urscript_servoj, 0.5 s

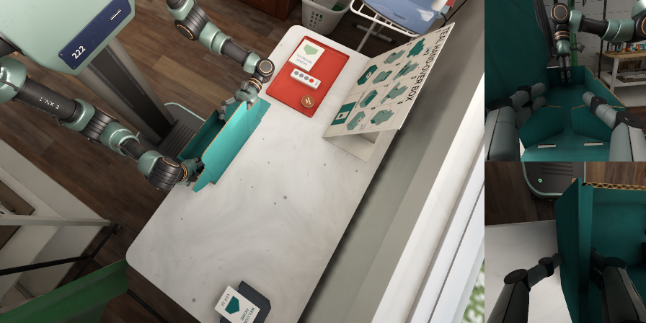R joints 5 -8 102 10 -107 -86, 433 -130 32, -1 29 -96, 1 96 29, 11, tips 0 -13 143, 12 15 144, -12 15 144. L joints 6 10 72 95 -92 -20, 435 84 89, 0 -100 -8, -99 2 -13, 57, tips 0 36 145, 12 -38 146, -12 -38 147. Torso joints 702. Base. Camera 709 -184 853, -19 21 -96, 83 56 -4
servoj([0.0787, -0.1376, 1.7741, 0.1663, -1.8593, -1.5022]) # right
rq_move(234) # right
set_thumb([0.000, -0.013, 0.143]) # right
set_index([0.012, 0.015, 0.144]) # right
set_middle([-0.012, 0.015, 0.144]) # right
servoj([0.1088, 0.1799, 1.2512, 1.6603, -1.6142, -0.3446]) # left
rq_move(140) # left
set_thumb([0.000, 0.036, 0.145]) # left
set_index([0.012, -0.038, 0.146]) # left
set_middle([-0.012, -0.038, 0.147]) # left
set_torso([0.702])
set_base([0.000, 0.000, 0.0000])

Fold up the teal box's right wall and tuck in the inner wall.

servoj([0.0698, -0.0619, 1.7779, 0.3397, -1.8276, -1.4598]) # right
rq_move(255) # right
set_thumb([0.000, 0.003, 0.138]) # right
set_index([0.012, 0.005, 0.142]) # right
set_middle([-0.012, 0.005, 0.142]) # right
servoj([0.1117, 0.1791, 1.2224, 1.6508, -1.6149, -0.3554]) # left
rq_move(131) # left
set_thumb([0.000, 0.040, 0.145]) # left
set_index([0.012, -0.039, 0.146]) # left
set_base([0.000, 0.000, 0.0001])
